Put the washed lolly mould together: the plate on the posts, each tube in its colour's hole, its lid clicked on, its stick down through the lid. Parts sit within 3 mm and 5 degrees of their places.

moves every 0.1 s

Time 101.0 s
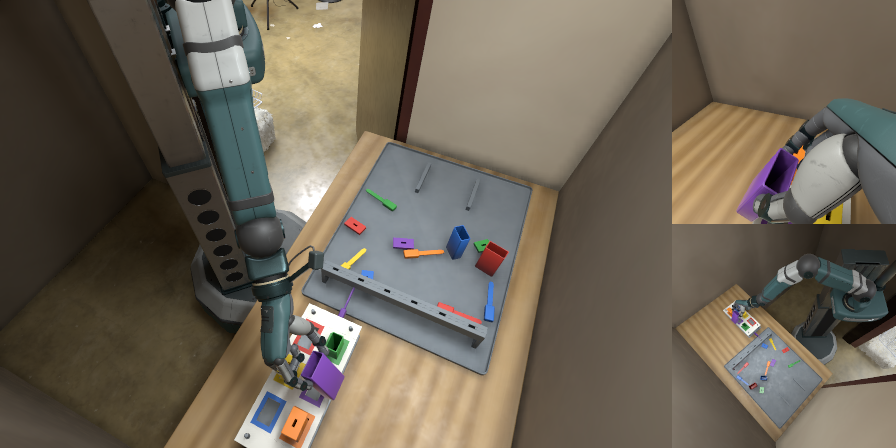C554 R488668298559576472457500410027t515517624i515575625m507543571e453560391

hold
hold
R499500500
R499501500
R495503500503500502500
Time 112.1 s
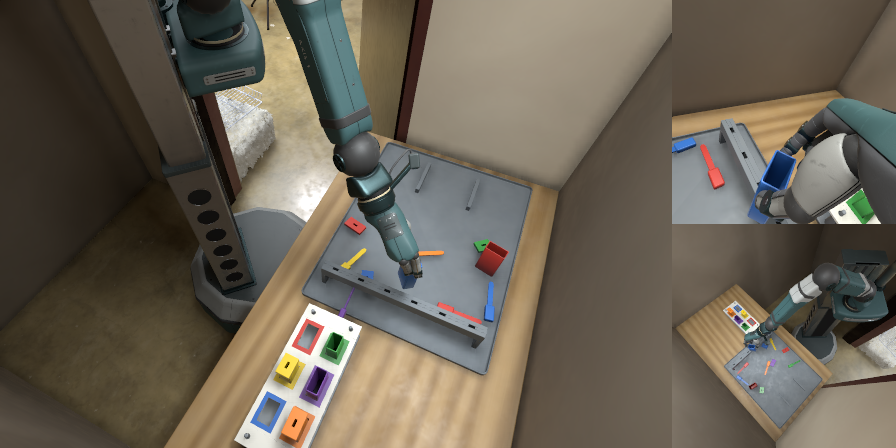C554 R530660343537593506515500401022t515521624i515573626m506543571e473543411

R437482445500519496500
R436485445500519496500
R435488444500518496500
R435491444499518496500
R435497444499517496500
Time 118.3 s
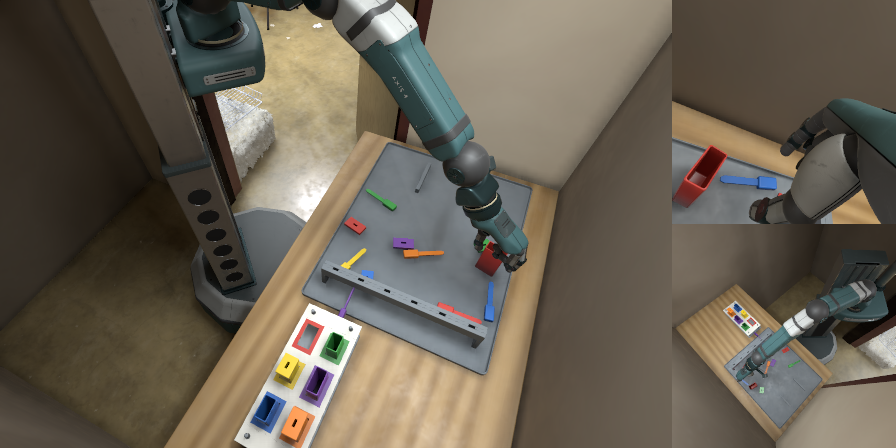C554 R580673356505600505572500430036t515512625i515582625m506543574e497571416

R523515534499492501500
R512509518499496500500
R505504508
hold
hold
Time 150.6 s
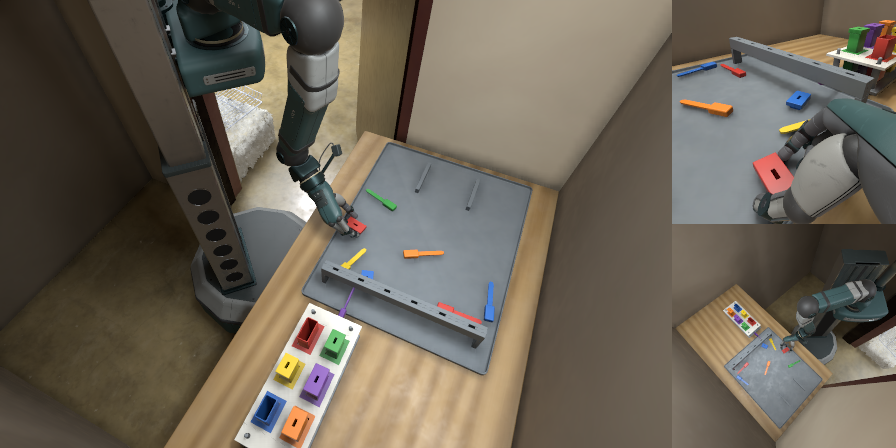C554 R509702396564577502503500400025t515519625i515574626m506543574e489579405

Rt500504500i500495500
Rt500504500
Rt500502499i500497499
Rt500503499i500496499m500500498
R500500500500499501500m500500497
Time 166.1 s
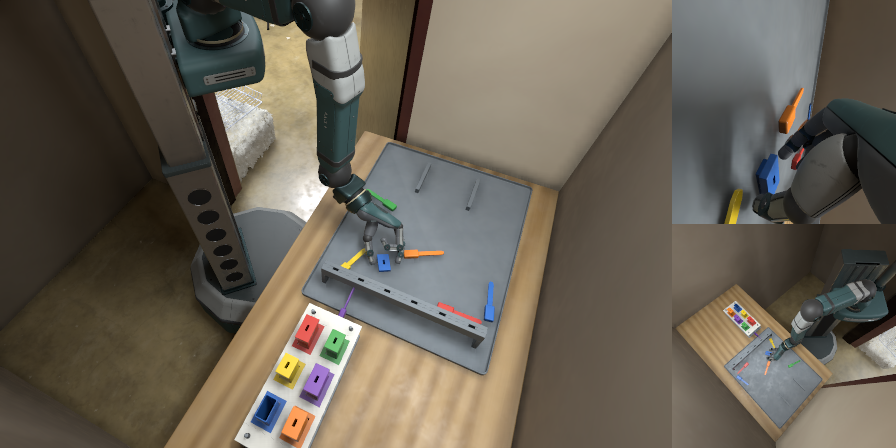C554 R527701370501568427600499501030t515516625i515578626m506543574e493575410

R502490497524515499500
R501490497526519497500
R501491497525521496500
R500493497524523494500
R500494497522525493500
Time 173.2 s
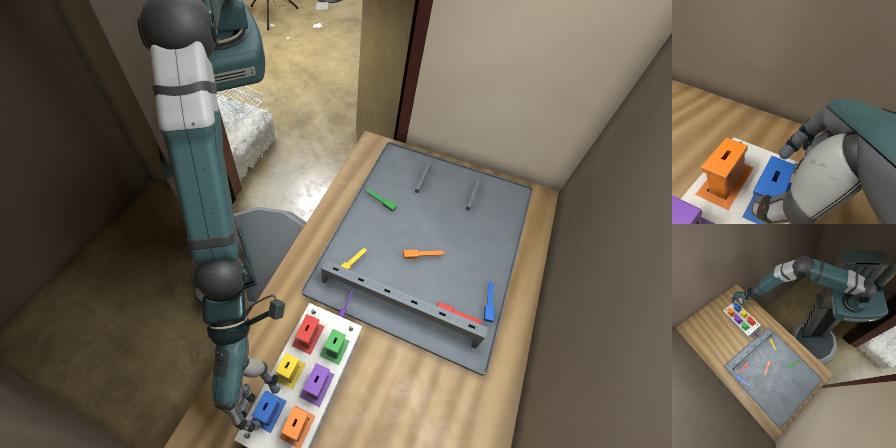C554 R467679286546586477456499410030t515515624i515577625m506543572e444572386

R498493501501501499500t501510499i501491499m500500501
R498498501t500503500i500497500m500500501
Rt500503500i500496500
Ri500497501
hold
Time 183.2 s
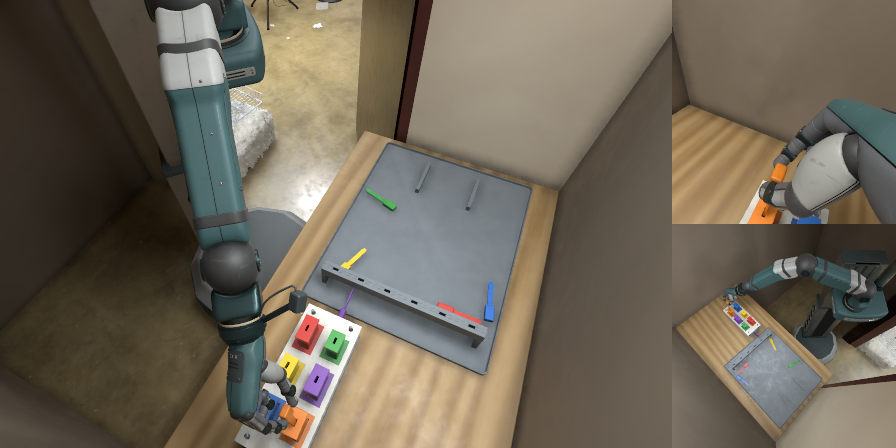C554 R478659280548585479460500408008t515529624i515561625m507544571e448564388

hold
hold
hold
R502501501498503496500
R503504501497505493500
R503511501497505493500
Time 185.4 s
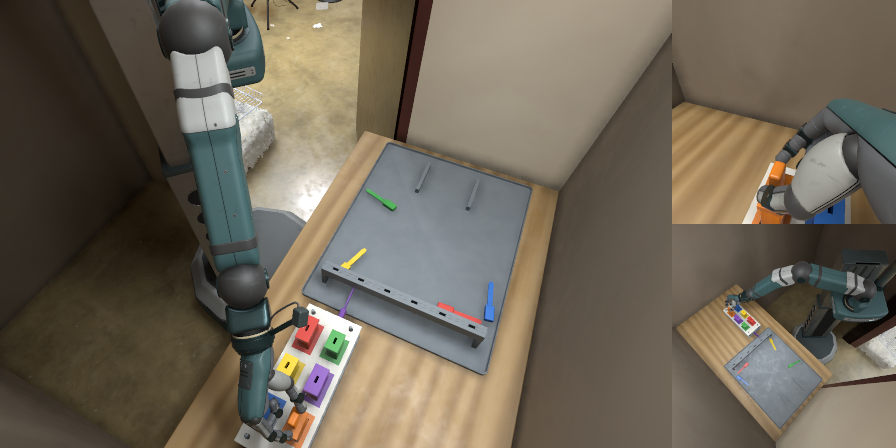C554 R480674280554580472454500411015t516526624i516568625m507544574e449575386

R503468507502496504500m500500501
R510455523503492507500
R518454542504487510500
R527464558504482514500
R532481569505478516500
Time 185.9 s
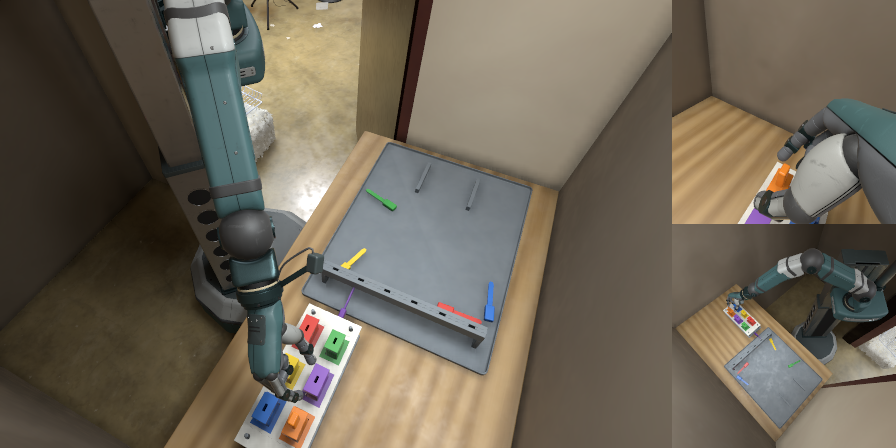C554 R486655296545588485471499404024t515520624i516574625m507544574e451551395

R534497572504474518500
R534506571502471519500
R533512568500469519500
R531515565499469518500
R530517561497469517500
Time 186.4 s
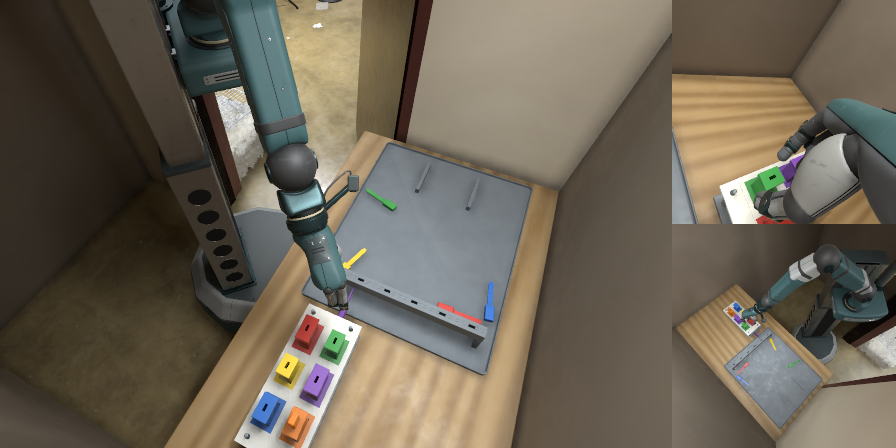C554 R500658331516599502521499402024t515520624i516574625m507544574e460538407

R529518558495468516500
R527520557494468515500
R526520557492468513500
R525521558490468512500
R525523559489468510500
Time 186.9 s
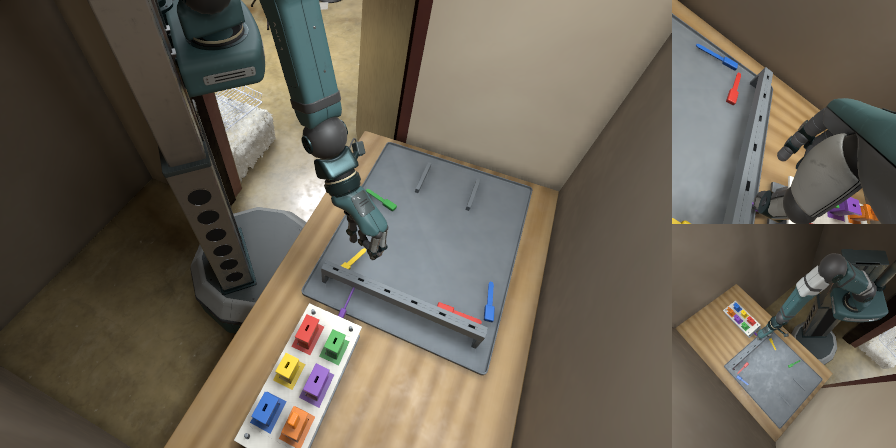C554 R512668360491599490572499430024t515520624i516574625m507544574e471537415

R525525560488469509500
R524527561488469508500
R524529564486469506500
R525532568486469504500
R525535570487470502500
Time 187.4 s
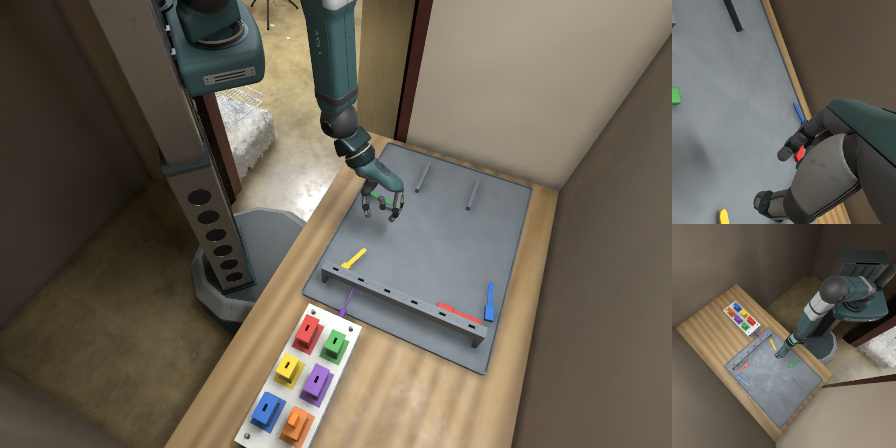C554 R525682390492592461598500480024t515520624i516574625m507544574e488545423

R523536567488472501500
R519531554491478499500
R514524540494485499500
R508514522497492499500
R503506509
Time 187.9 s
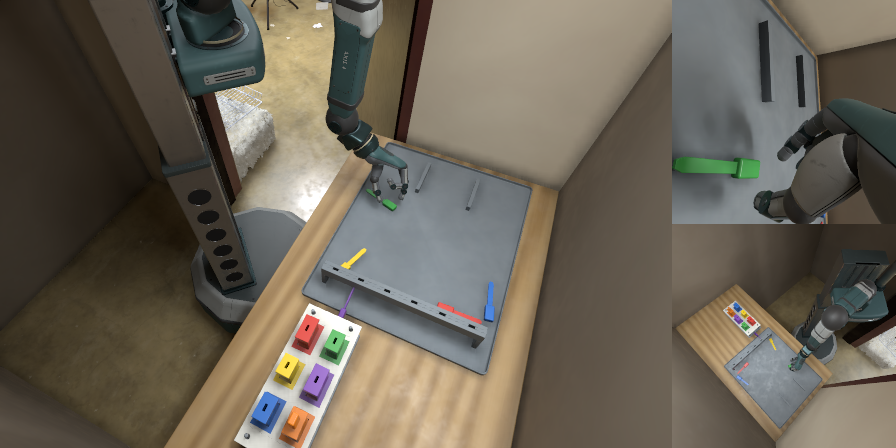C554 R533695413508585447599500515024t515520624i516574625m507544574e503560432

hold
hold
hold
hold
R500507501
R500514501
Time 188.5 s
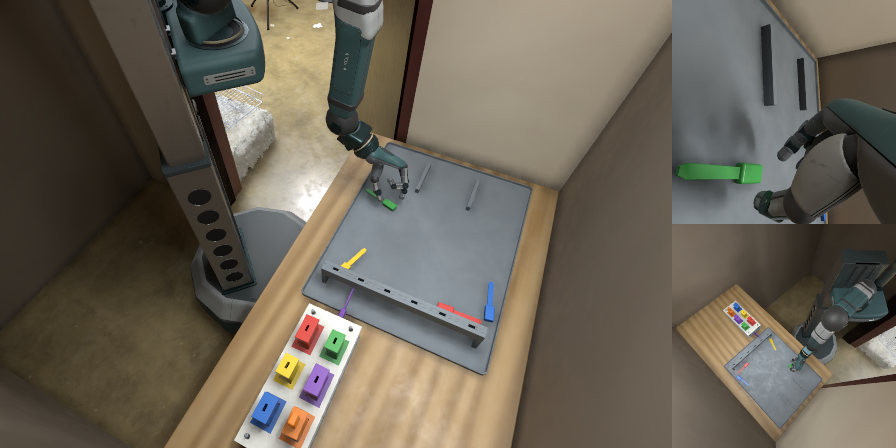C554 R534696413508585448599500515024t515520624i516574625m507544574e504562432

R501517501
R501516500500500500500t500505500i500495500
R499510501
R500504500t500505500
Rt500504500i500495500
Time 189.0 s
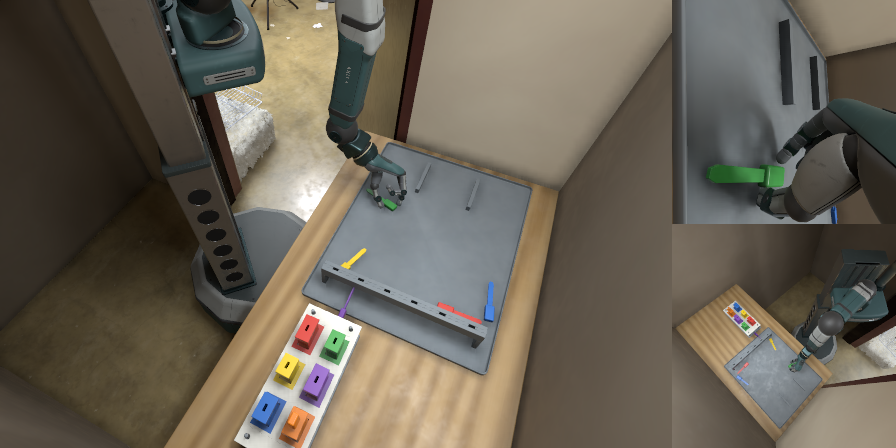C554 R534702414508585448599500515019t515523624i515570625m507544574e506568431

R500501500t500504500
Rt501505500
Rt501503499i500496499m500500499
Rt501503499i500496499m500500498
R500501500501501500500i500496499m500500497
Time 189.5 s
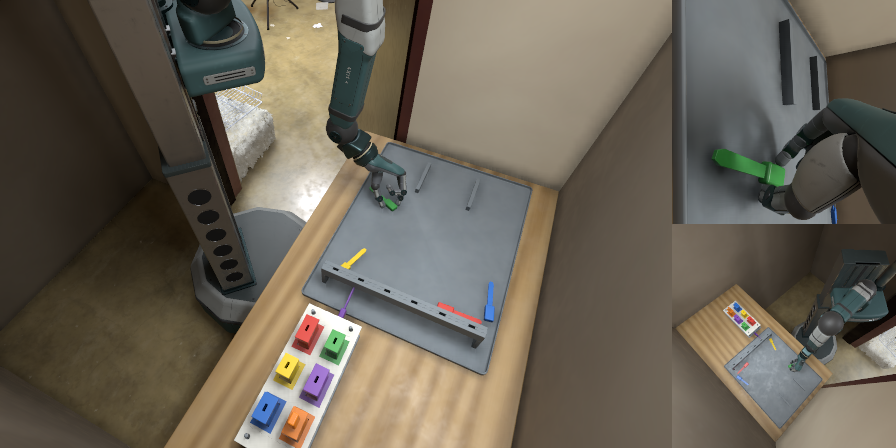C554 R534703414508585448599500515013t515527624i515566625m507544573e506568431

R501500499505504501500
R501500498510509501500m500500498
R501499497516515501500
R501499496520521500500
R501499495521525499500
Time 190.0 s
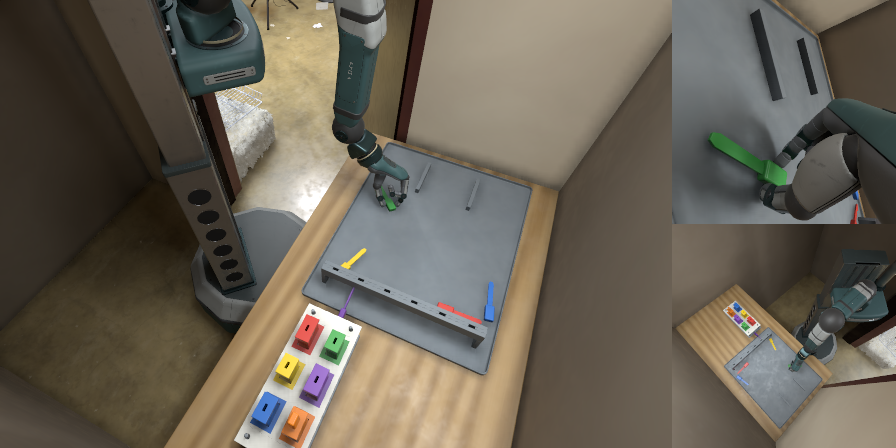C554 R534702413499594466600499494011t514528623i515564625m507544571e504564430

R501500495521527497500
R500500496520528495500
R499500496519529493500
R498500496518529491500
R497500496517529489500
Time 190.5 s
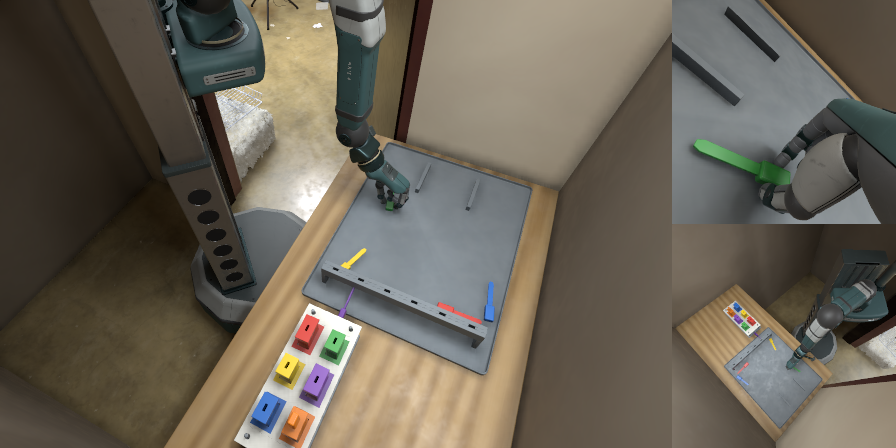C554 R534702413501600502584500446011t515528624i515563625m507544571e502562427

R497501496515528487500
R496501497515528485500
R495501498514527482500
R495502499513526480500
R495503499512524478500
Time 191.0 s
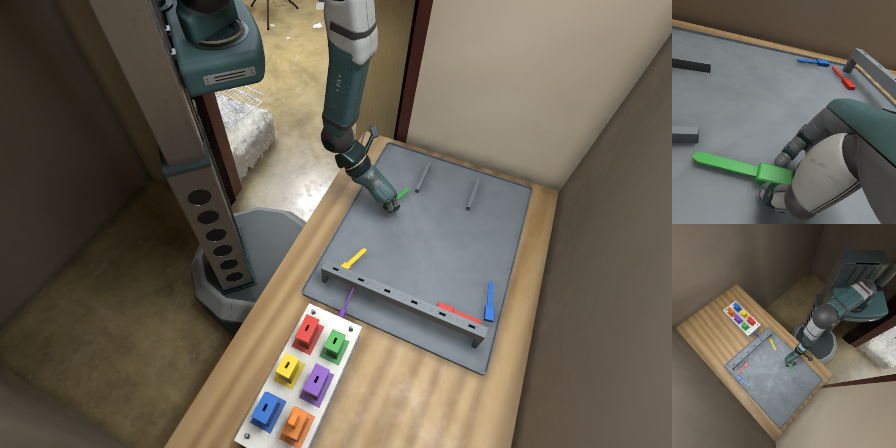C554 R533702412536591520548500412010t515528623i515564625m507544571e502568423

R495504500511522476500
R495504500509519474500
R495504500507516473500
R496504501505511477500
R497503501503507484500
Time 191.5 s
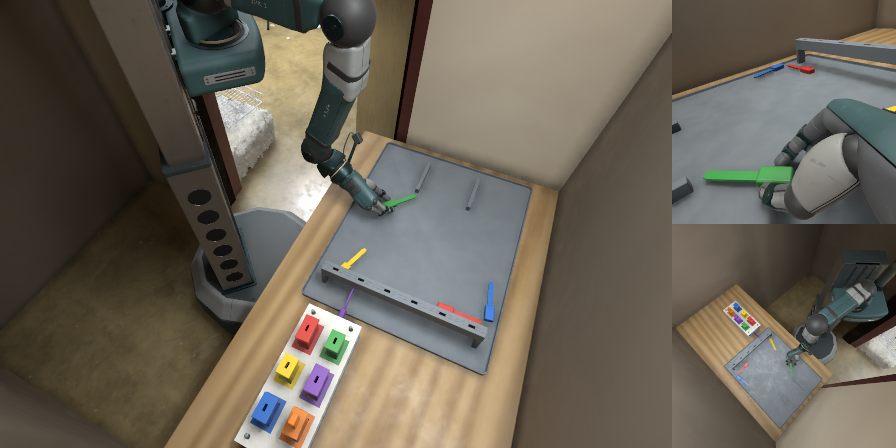C554 R533703412577563514518500402010t516529623i515564625m507544571e504587421

R499501500500502496500i500501500
R501499499498497507500t500499501i500502501m499500502
R503498499496492517500t499498501i499503501m499499503
R503497499494489522500m500500502
R502497498493486524500i499503500m500500502
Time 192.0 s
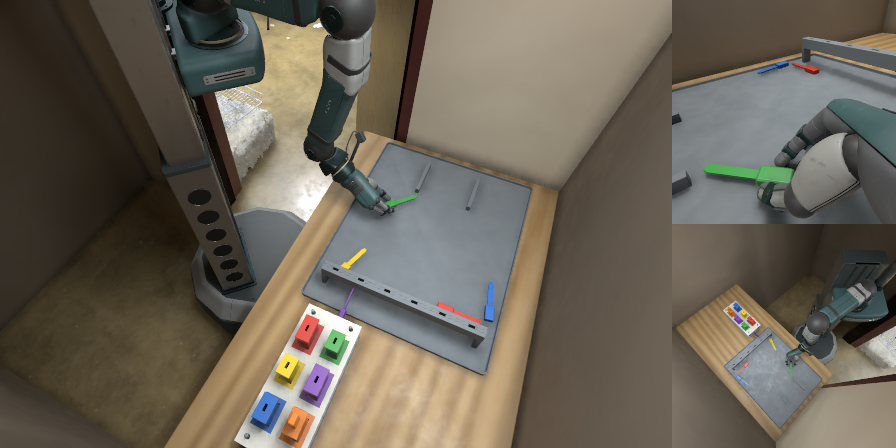C554 R533703412565574517526500403011t516527624i515565625m506543573e503580421

R500498498492485523500t498505500i500496500
R499499498493486518500t498505500
R498499498495490512500t498505500
R498500498497495507500
R499501499499498503500t498502499i500497499m500500499
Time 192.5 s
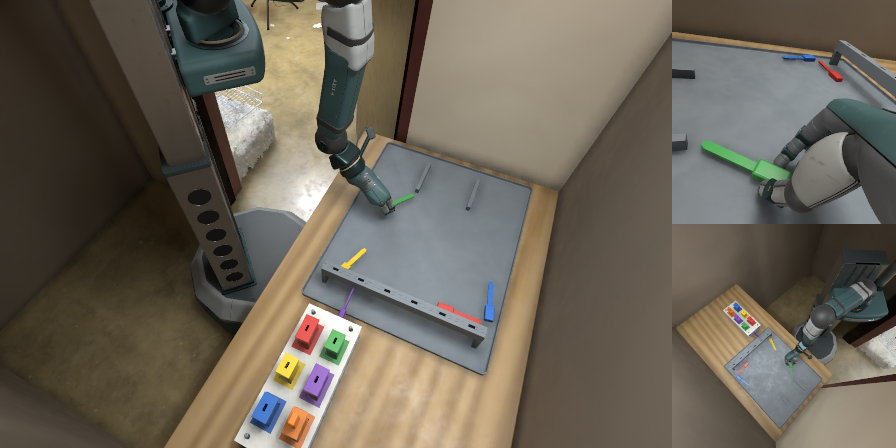C554 R531702411539590519545500410007t517531625i515563626m506543574e501569422

Rm500500498
Rm500500497
R499499499
R496487497500501500500
R491473491499502501500
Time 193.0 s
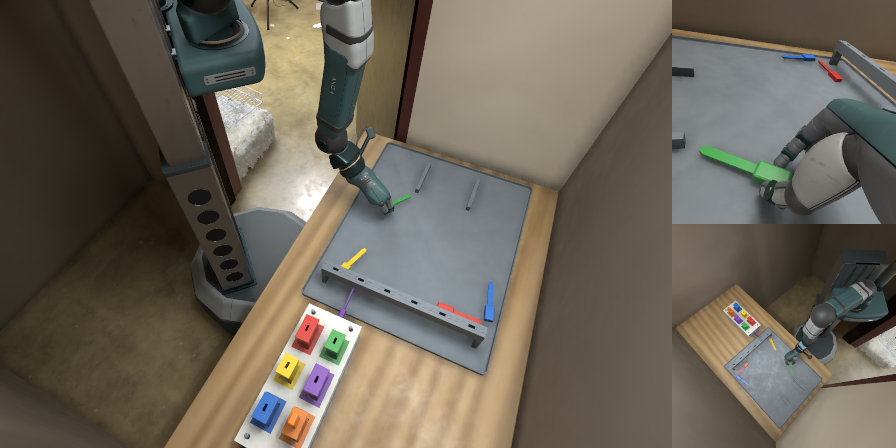C554 R531701411538591519544500410008t515530624i515562625m506543571e500566422

R478463479499505502500t501503499m500500499
R465460466498509503500
R455464455498511504500
R449471450498513506500
R445478447498513507500
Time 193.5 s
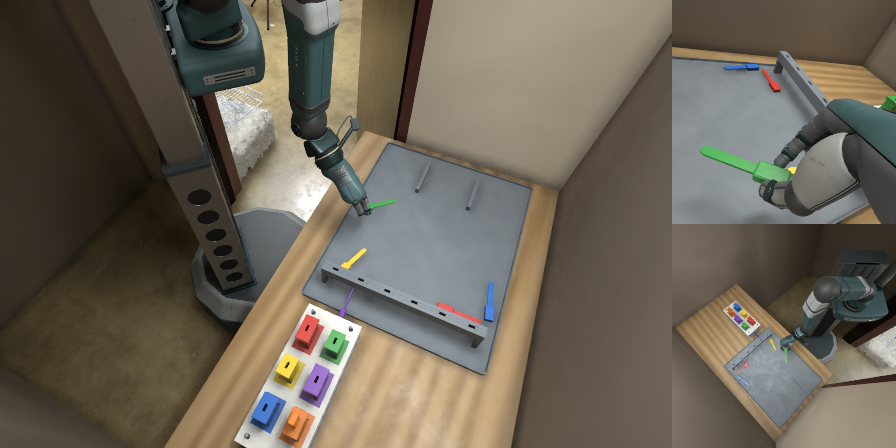C554 R512682393534593511530500405007t516530624i515562625m506544571e482547415

R444483444498513507500
R443488442498512508500
R442492441498511508500
R442497441499511508500
R442501441499510507500
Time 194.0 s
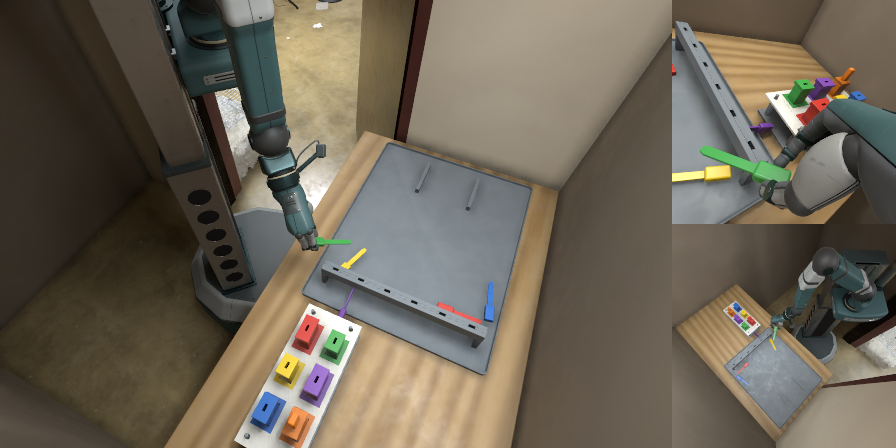C554 R483677365523597503509501400007t516530624i515562625m506544571e459540405

R443508441499509507500
R445516442499508507500
R453528447499506506500
R465536456499504504500
R487532471499500503500
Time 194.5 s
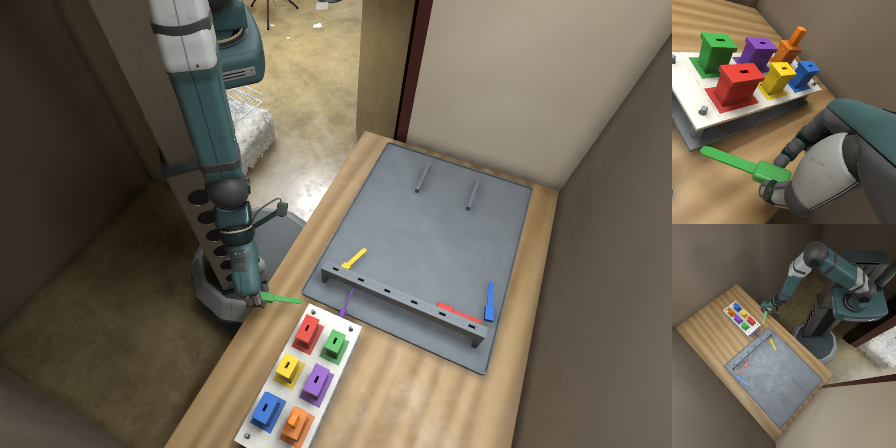C554 R459687338514599500498501400007t516530624i515562625m506544571e445552393

R507519486499497502500
R515501495499497500500
R513486498
R509477500499502497500
R507476503500506494500
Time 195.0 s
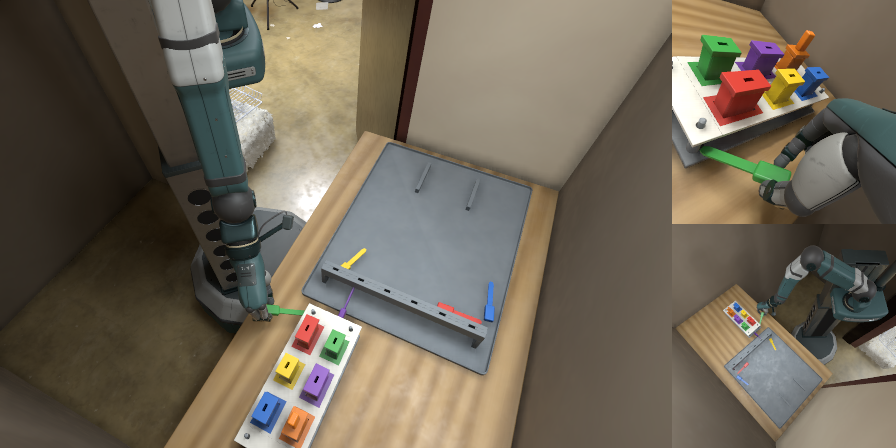C554 R464687334515599500500500400007t516530624i515562625m506544571e447553393

R508478507499513488500
R510482509498518483500
R512485509497520479500
R513488508495520477500
R516490503494516479500
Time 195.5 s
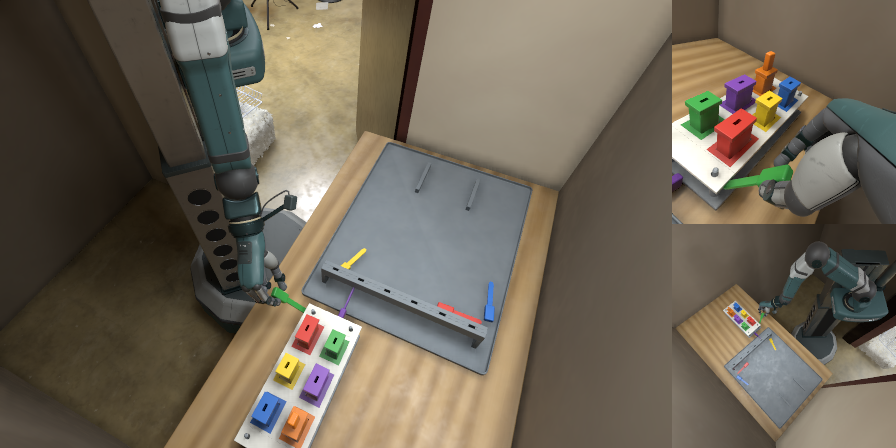C554 R470677337542590486469500405007t516531624i515562625m506544571e448547397

R519492499494511482500
R522493494495505488500
R523493492497501493500
R515484494
R505471498
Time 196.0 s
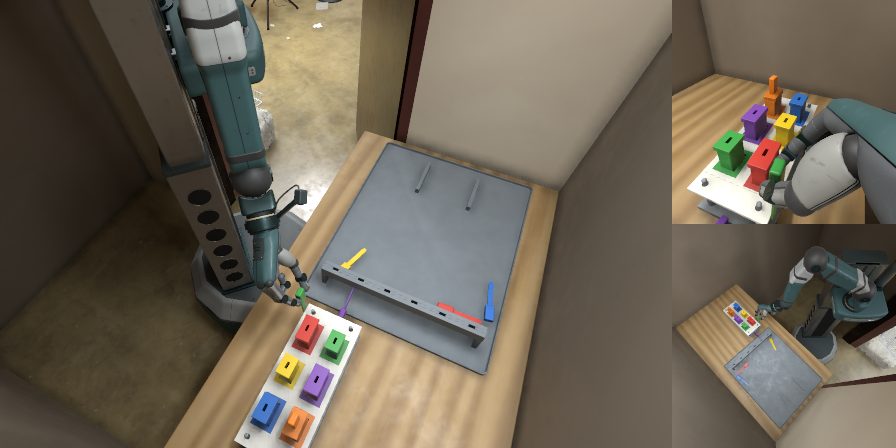C554 R480671334557578475460500408007t516531624i515562625m506544571e453548397

R500452499501500501500
R502440494
R513440481501498501500
R526453469501497501500
R535485460501496500500
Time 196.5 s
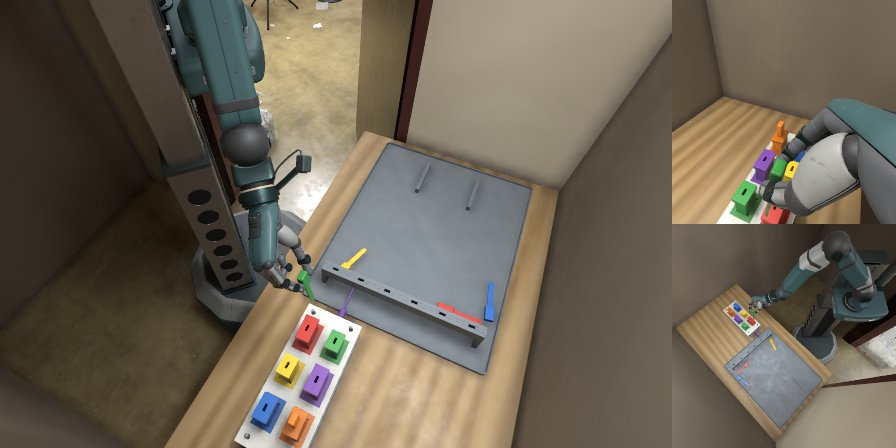C554 R485645327557579478463501407007t516531624i515562625m506544571e450531411

R537515458501496500500
R530530468501497500500
R519528480500498500500
R508516492
R501506498
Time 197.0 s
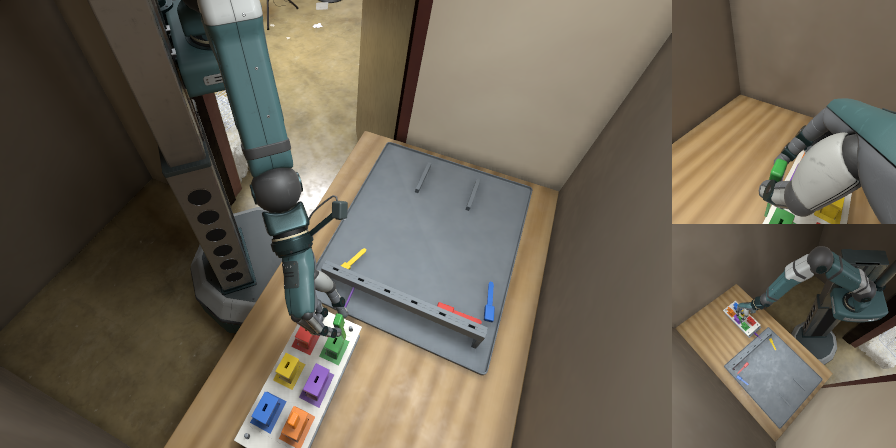C554 R498654313557580482467502406007t516531624i515562625m506544571e457544401

hold
hold
R493505502499500500500
R488510504498501500500
R488512504498501500500
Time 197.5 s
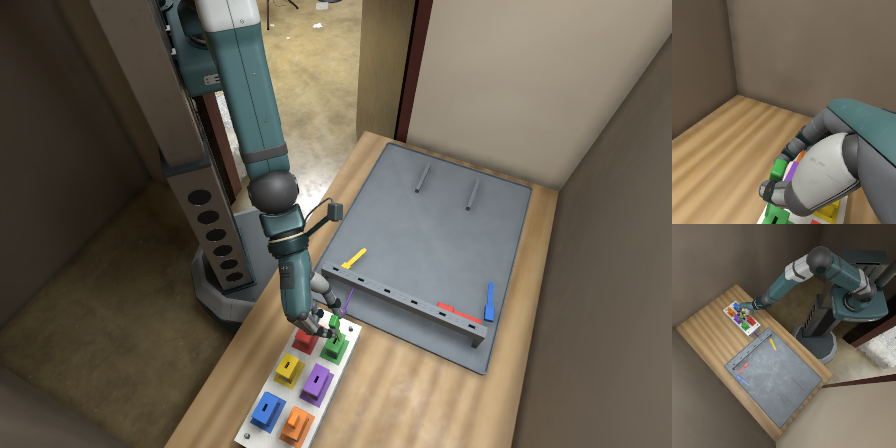C554 R495657314557580480466500406007t516531624i515562625m506544571e456545400

R492510503498501500500
R496509502
R499507501
R500504500
hold
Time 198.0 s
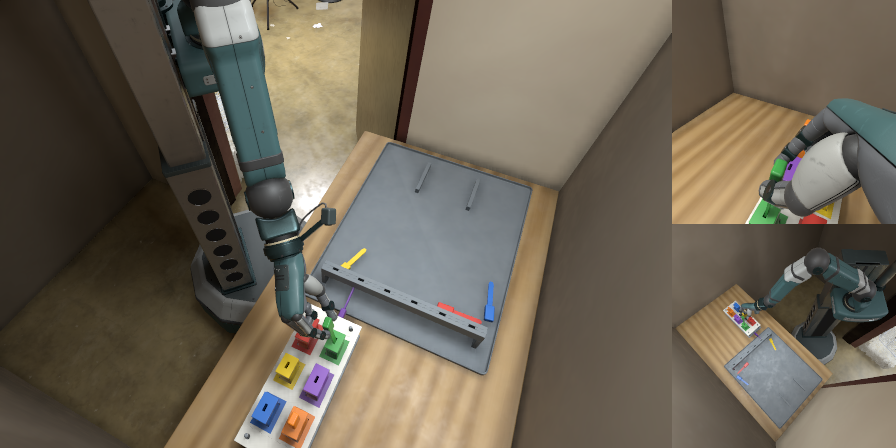C554 R493661314557579478466499406007t516531624i515562625m506544571e456547399

R500500500
hold
R500500500500500499500
R502501501498503495500
R503502501496505490500
R504503501495507487500
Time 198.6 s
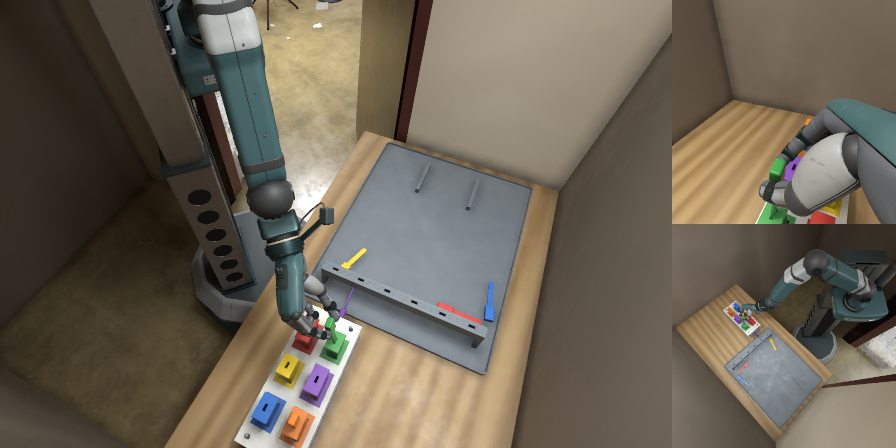C554 R494661314563573472461499408007t516531624i515562625m506544571e456549398

R504504501494507485500
R503508501494505488500
R502514501496503492500
R501523501
R500530501
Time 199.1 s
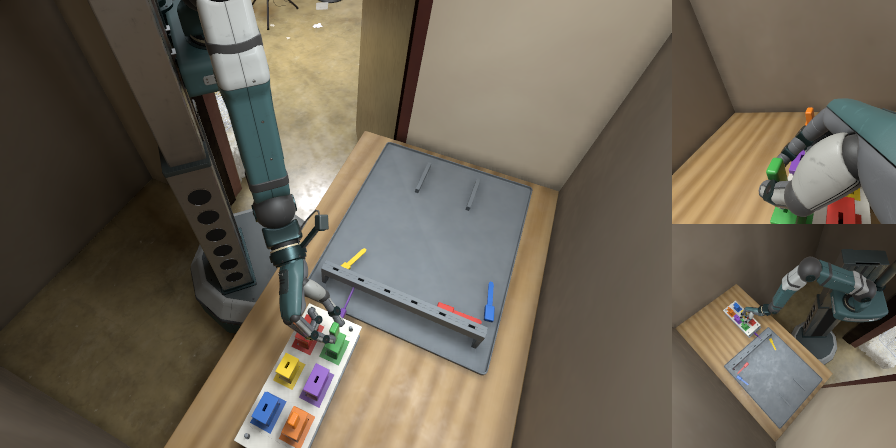C554 R496668314571560463454499411007t516531624i515562625m506544571e458558394

R500528500
R500519500t500502500i500498500
R500510500t500501500i500499500
Rt500499500i500501500
Rt500497500i500503500
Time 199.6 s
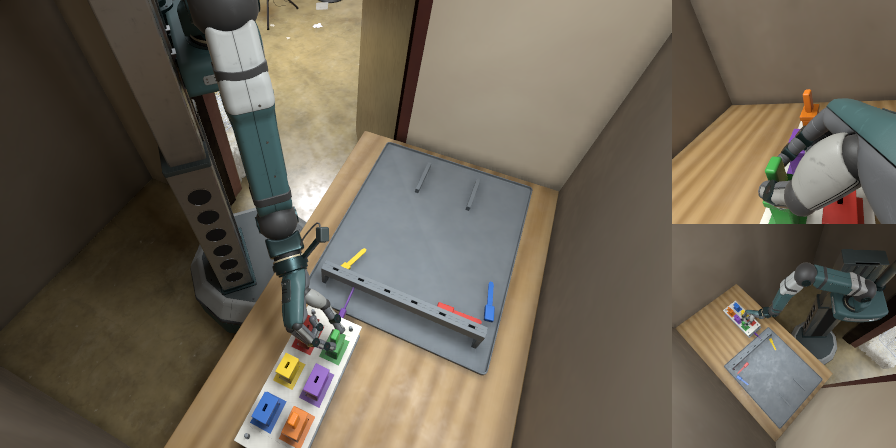C554 R496675314571560463455499411009t516530624i515563626m506544571e459565391

Rt500496500i500504500
hold
Ri500503500m500500502
Rt500499500
Rm500500502
Rt499499500m500500502
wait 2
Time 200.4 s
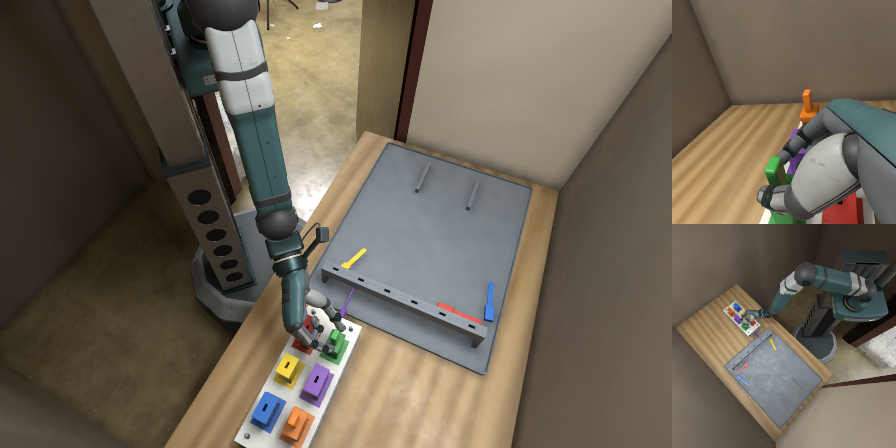C554 R496675314571560463455499411015t515526624i515568626m506543573e459565391

R500484500501499502500
R501466500503497506500i500499500
R502444500505494512500t501508499i501491498m500500499
R503429502507491517500t500503500i500497500m500500501
R504421505508486522500t501512497i501489497m500500499
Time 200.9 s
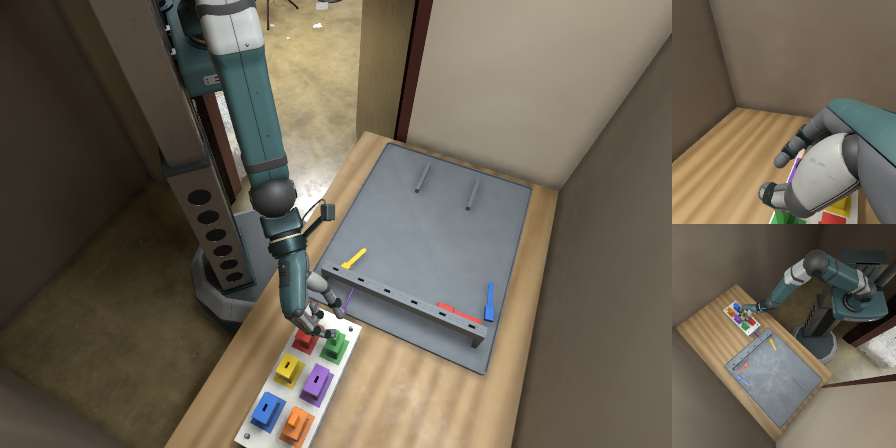C554 R496655314563573473462498408008t516530624i516563625m506543573e456545400

R505424509508482525500t499499500i499502500m500500501
R508439518506478526500i499503501
R510461527505475525500
R510498528502473524500t500497501
R509528523500472523500i500501500
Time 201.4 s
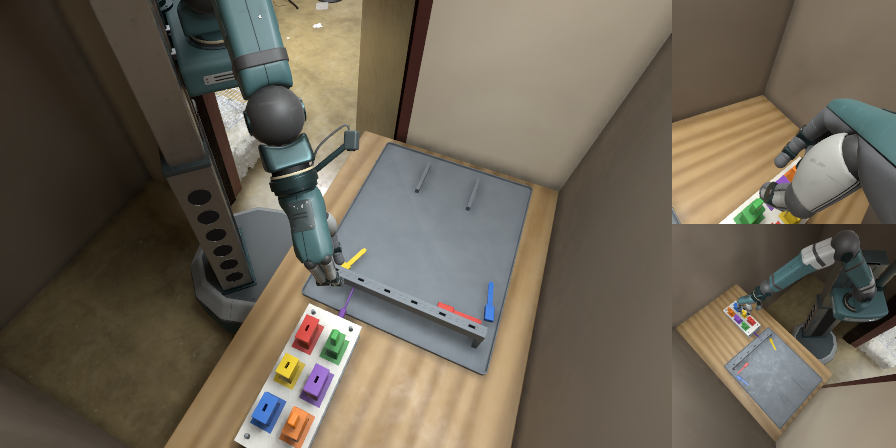C554 R498632326530595499501498400010t515529624i515565626m506543574e453526417

R508546517498472521500
R508548513495472520500
R507549512493471519500
R505550511491471518500
R505554510489472517500
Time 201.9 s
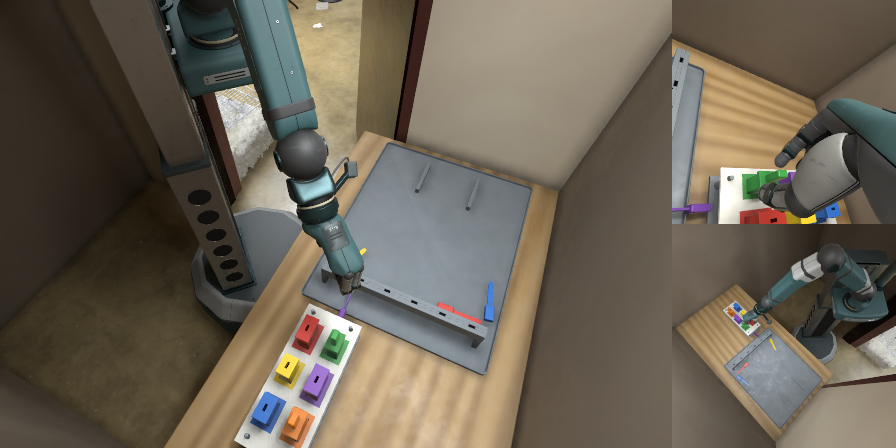C554 R500657332494600496552499414011t515528624i515565625m506543574e461537408

R504558509488473516500
R503565509486474514500
R503568508485477512500
R502559506488483509500
R501543504492489506500
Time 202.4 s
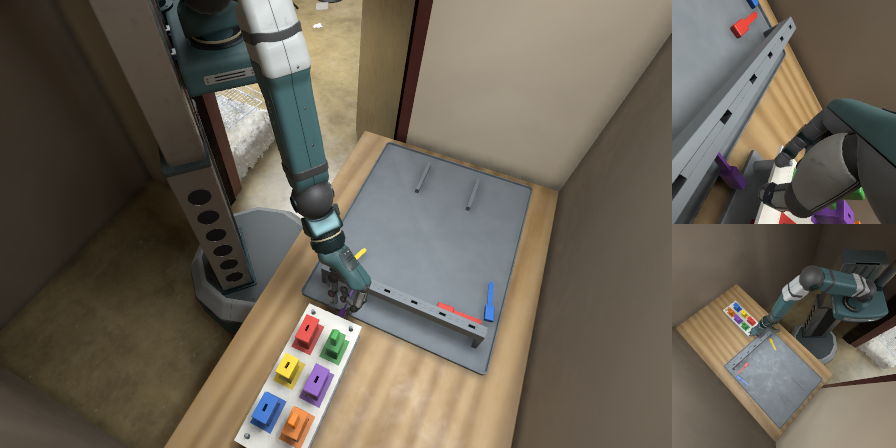C554 R501689335477592468583500444011t515528624i515565625m506543574e470559398

R500522502495495502500
R500508502
hold
R500499500500500500500
R500500499
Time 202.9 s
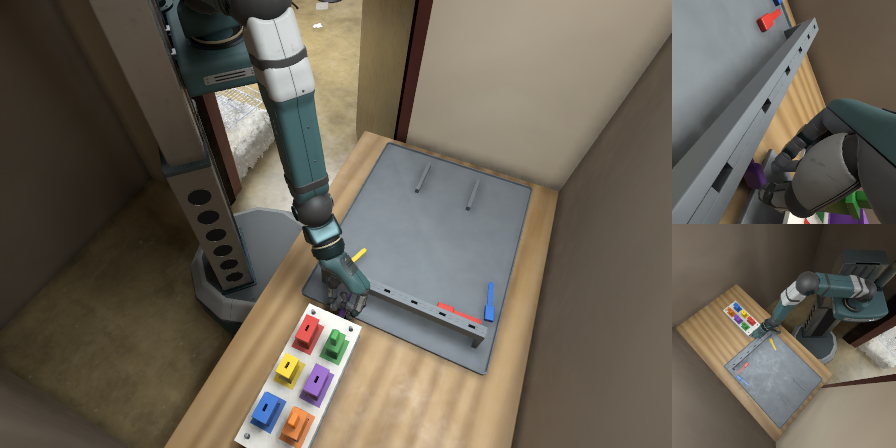C554 R501695335477590462585500448011t515528624i515565625m506543574e471564396

R500507498500499501500
R500515498499499501500
R499517498
R500515499
R500509500
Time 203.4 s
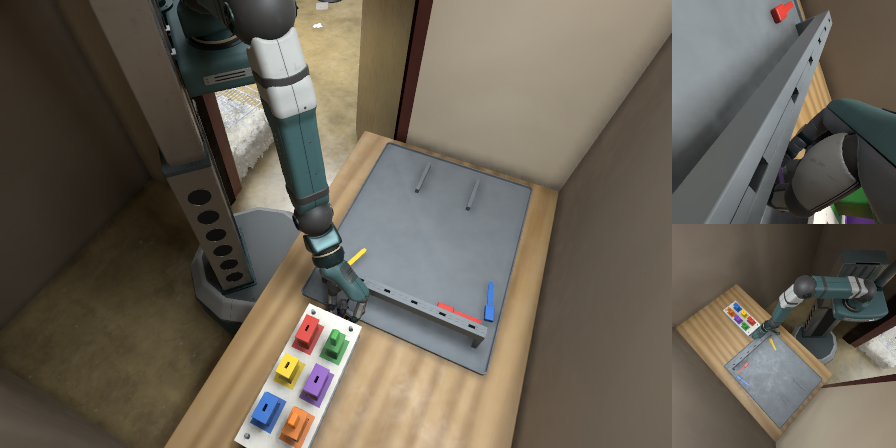C554 R501702334477589462586500448011t515528624i515565625m506543574e471570395

hold
hold
Rt500505500i500495500
hold
Rt500505500i500495500
Rt500505500i501494500
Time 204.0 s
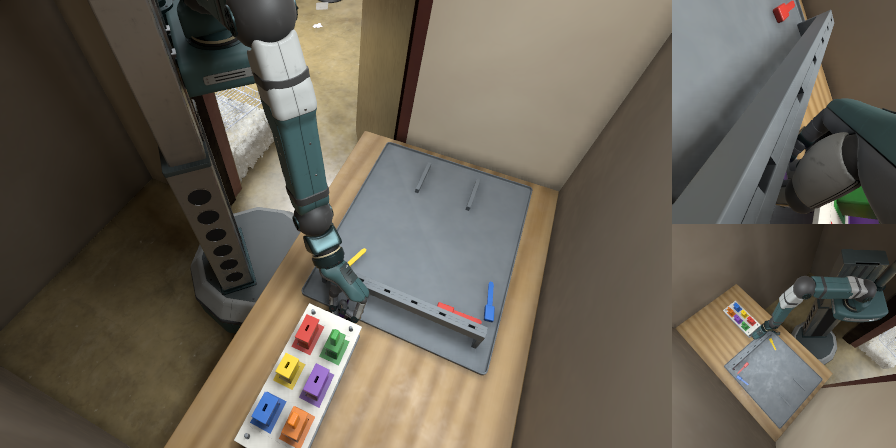C554 R501702334477589462586500448004t515532624i515561626m506543574e472571395

Rt500504500i501495500
Rt500502500
Rt500502499i500497499m500500499
Rm500500498
Rm500500497
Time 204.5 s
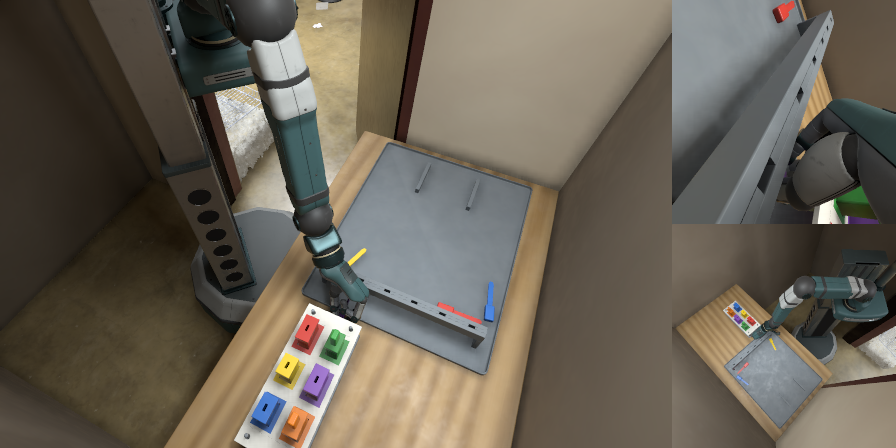C554 R501702334477589462586500448002t515534625i516558626m506544574e472571395

Rm500500497
hold
hold
R501492503499499500500
R502483506499498500500
R503479507499498501500
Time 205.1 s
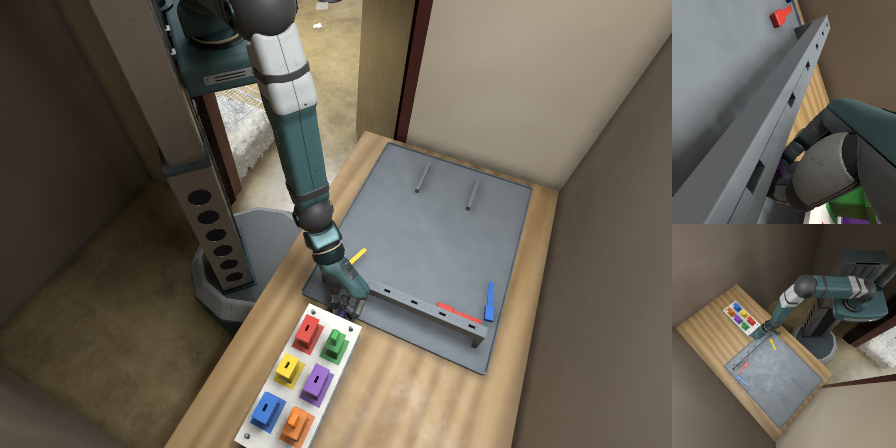C554 R501699336477589460586500450002t515534624i516558626m507544571e472568396

R503479505498497501500
R502479504497496502500
R501479504497496502500
R502477506496495502500
R503476508495494502500
